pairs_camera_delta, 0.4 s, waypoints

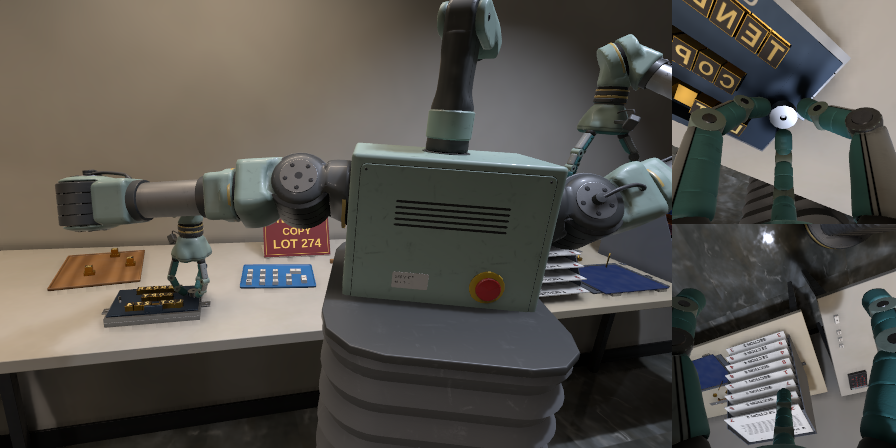R 567 -109 852, -6 96 29, -82 -21 54, 142, tips 0 -82 147, 71 41 147, -71 41 147. L -369 169 995, -6 96 29, 14 -28 95, 29, tips 0 22 146, 20 -11 146, -19 -12 146. Base. Camera 519, 6 -96 -29

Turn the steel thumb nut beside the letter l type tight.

R: position x=+0 y=+0 z=+0 | L: position x=+0 y=-1 z=+0 rotation rx=+4.1 ry=-61.7 rz=-18.7 grip=-1 thumb thumb_x=+0 thumb_y=-1 thumb_z=+0 index index_x=+0 index_y=+0 index_z=+0 middle middle_x=+0 middle_y=+0 middle_z=+0
